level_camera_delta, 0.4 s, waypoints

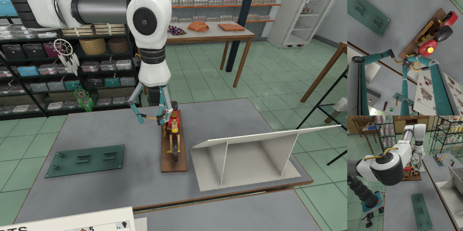R -50 366 367, -1 100 0, 97 1 24, 45, tips 0 -54 199, 14 6 201, -15 8 201. Base. Camera 1411, 0 69 72, 100 0 0

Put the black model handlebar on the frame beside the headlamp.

R550511537500522500485t500500500i479497493m522497493 B500500500
